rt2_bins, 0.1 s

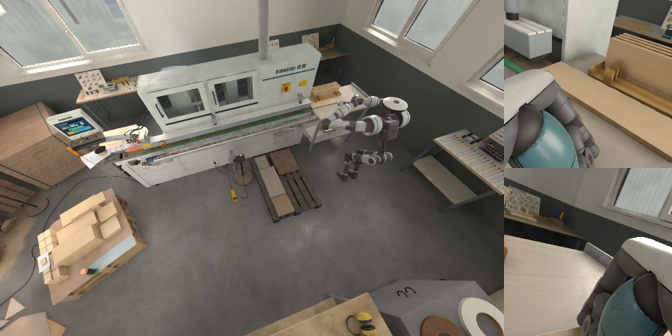R 831 -170 925, 51 -11 -86, 68 -57 47, 0, tips 29 54 100, 26 60 154, 9 55 93. L 686 154 1018, 53 -36 -77, -58 -81 -2, 0, tips 29 -54 100, 26 -59 153, 9 -55 93. Base. Camera -1006 1931 2645, 53 -12 -84, -27 -96 -4

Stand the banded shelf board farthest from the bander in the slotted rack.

0 124 118 138 128 128 128 255 128 128 128 128 128 128 128 128 128 128 123 126 129 126 128 255 128 128 128 128 128 128 128 128 128 128 128 128
